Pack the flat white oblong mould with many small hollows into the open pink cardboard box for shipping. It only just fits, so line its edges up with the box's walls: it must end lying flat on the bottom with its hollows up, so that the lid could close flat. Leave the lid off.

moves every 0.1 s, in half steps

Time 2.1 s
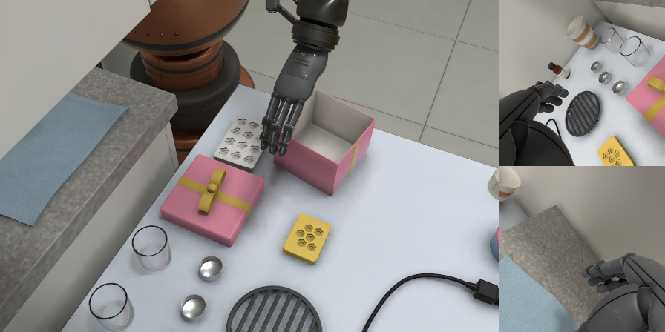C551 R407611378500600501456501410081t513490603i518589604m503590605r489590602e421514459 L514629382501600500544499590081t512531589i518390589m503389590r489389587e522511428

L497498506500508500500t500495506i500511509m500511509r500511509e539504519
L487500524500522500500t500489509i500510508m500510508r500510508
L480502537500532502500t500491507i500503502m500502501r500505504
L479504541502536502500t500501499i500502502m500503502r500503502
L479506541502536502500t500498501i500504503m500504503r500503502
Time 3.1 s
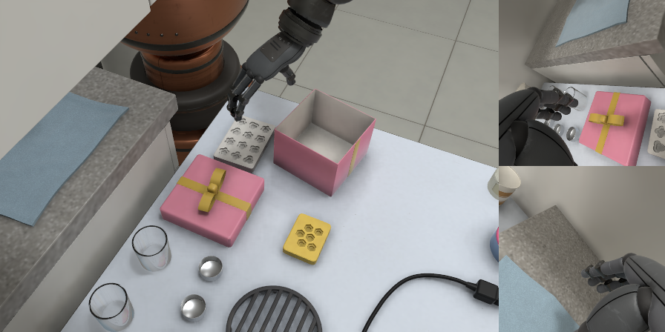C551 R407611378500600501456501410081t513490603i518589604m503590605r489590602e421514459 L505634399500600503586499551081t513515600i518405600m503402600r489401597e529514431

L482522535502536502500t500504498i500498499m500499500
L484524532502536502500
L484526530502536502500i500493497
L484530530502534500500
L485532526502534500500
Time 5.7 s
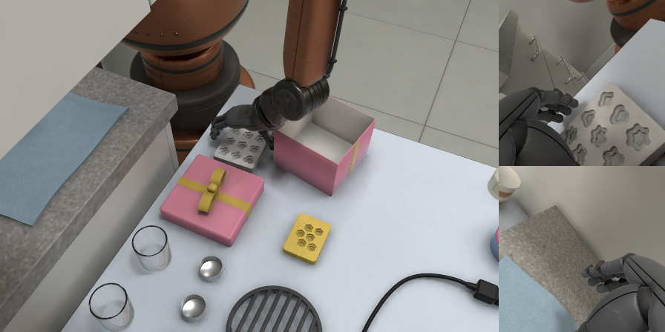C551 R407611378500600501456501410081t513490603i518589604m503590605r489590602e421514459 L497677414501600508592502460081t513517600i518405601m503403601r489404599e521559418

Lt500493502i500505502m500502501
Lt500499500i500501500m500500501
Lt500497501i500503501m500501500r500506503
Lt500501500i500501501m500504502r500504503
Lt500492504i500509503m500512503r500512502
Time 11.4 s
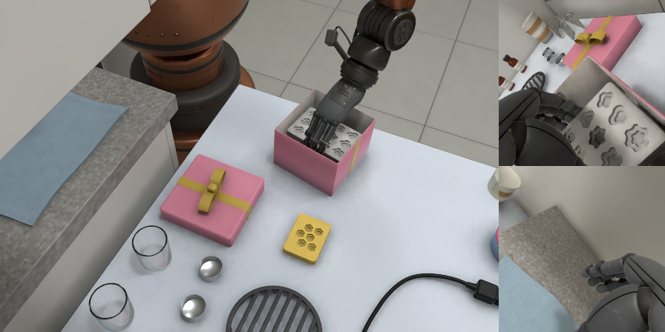C551 R407611378500600501456501410081t513490603i518589604m503590605r489590602e421514459 L533665405493600503562502579077t511509604i517420605m503419605r489419602e557548447

L500554500t501483503i500511501r501503501
L500544500
L500530500
L500520500r500501500
hold
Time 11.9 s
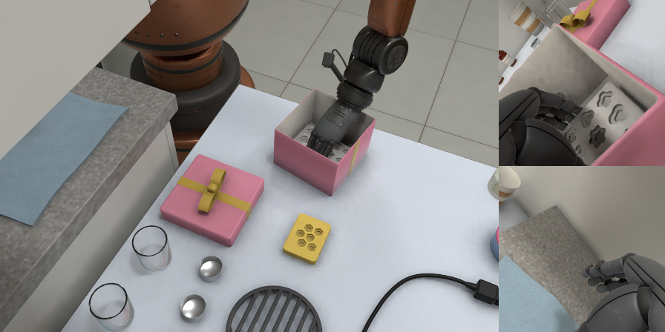C551 R407611378500600501456501410081t513490603i518589604m503590605r489590602e421514459 L533676404493600503562502578077t512509604i518420605m503419605r490419603e556559446

L500502502
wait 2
Lt500488503i500508501m500505500
Lt500496501i500503500m500502500r500501500
Lt500501500i500499500m500499500r500499500
Lt500502499i500497500m500497500r500496500
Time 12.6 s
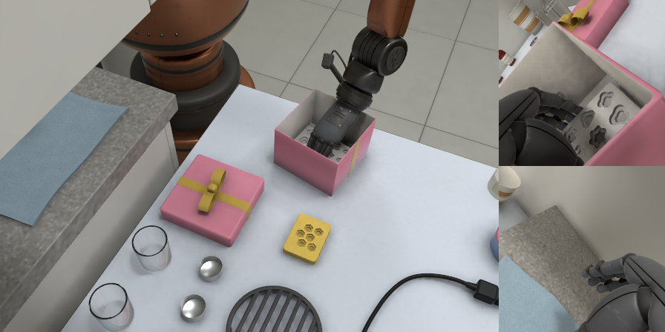C551 R407611378500600501456501410081t513490603i518589604m503590605r489590602e421514459 L533677405493600503562502579081t512511603i518418605m503418605r490417602e556559446

Lt500503499i500495500m500495500r500494500
Lt500504498i500493499m500491499r500493500
Lt500502499i500494499m500494500
Lt500498501m500497500
L498496500
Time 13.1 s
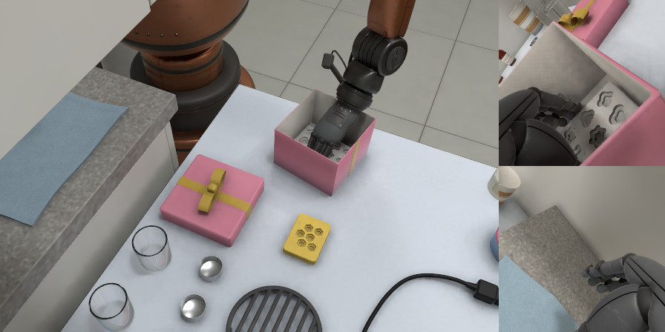C551 R407611378500600501456501410081t513490603i518589604m503590605r489590602e421514459 L533677405493600503562502579081t512513602i518409604m503410605r490410602e556559446

L498484500i500501500
L500468500e504468501
L500440500e504440499
Re502500498 L500416500e504418503
L500404500e501408506
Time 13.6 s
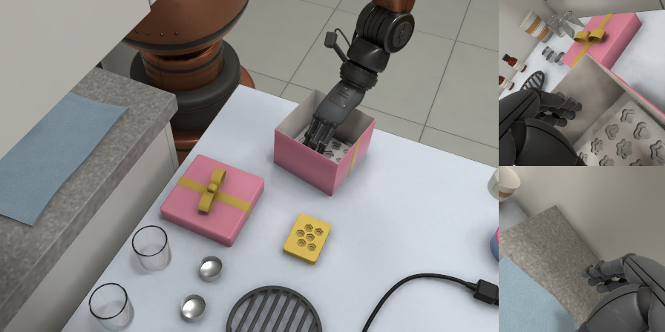C551 R407611378500600501455501410081t513490603i518589604m503590605r489590602e421514459 L533662404493600503562502579081t512512603i518410604m503410605r490410602e557547447

L498402502500500500500t500503498i500494497m500495496r500494496e495406509
L495402509t500505497m500495497e489404511
L492406519
L483420540
L471438560
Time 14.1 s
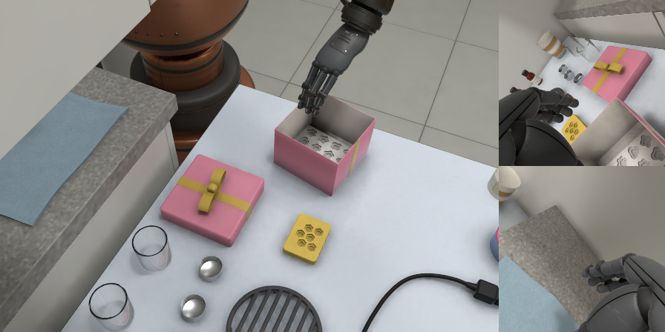C551 R407611378500600501456501410081t513490603i518589604m503590605r489590602e421514459 L530638411494600503562502579081t512516600i518405601m503405602r490404598e555523452

L468456567
L471472558e512474549
L482486533e510490533
L493496511
hold
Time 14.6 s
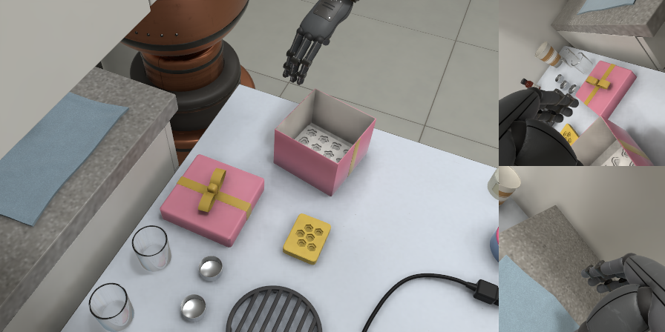C551 R407611378500600501456501410081t513490603i518589604m503590605r489590602e421514459 L525633420493600503562502579081t512517600i518405601m503405602r490404598e557516462

L500500500
hold
hold
hold
hold
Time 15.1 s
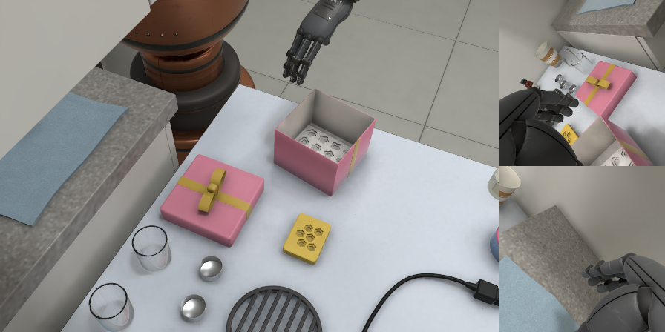C551 R407611378500600501456501410081t513490603i518589604m503590605r489590602e421514459 L525633420493600503562502579081t512517600i518405601m503405602r490404598e557516462

hold
hold
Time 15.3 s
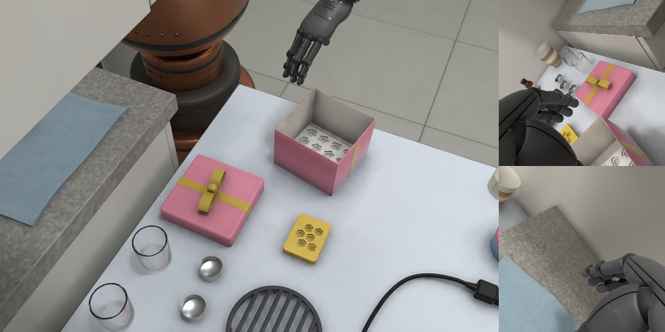C551 R407611378500600501456501410081t513490603i518589604m503590605r489590602e421514459 L525633420493600503562502579081t512517600i518405601m503405602r490404598e557516462

hold
hold
hold
hold
hold
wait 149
done
